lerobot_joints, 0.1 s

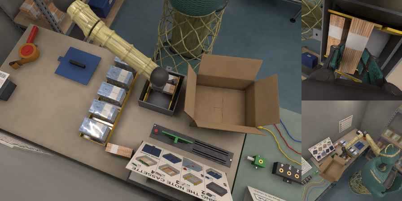R joints 96 25 65 107 103 73 -17, 601 8 120, -25 -4 -97, 97 4 -25, 44. Torso joints 795. Base. Camera 1053 153 1207, -31 -14 -94, -37 93 -2
{"j1.pos": 96.2, "j2.pos": 25.3, "j3.pos": 65.2, "j4.pos": 107.4, "j5.pos": 103.4, "j6.pos": 72.6, "j7.pos": -16.6, "grip.pos": 39, "t1.pos": 795.3, "forward.pos": 0.0, "left.pos": 0.0, "turn_left.pos": 0.0}

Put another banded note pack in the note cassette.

{"j1.pos": 95.0, "j2.pos": 25.1, "j3.pos": 64.4, "j4.pos": 107.1, "j5.pos": 102.1, "j6.pos": 71.2, "j7.pos": -16.6, "grip.pos": 30, "t1.pos": 795.4, "forward.pos": 0.1, "left.pos": 0.0, "turn_left.pos": 0.0}
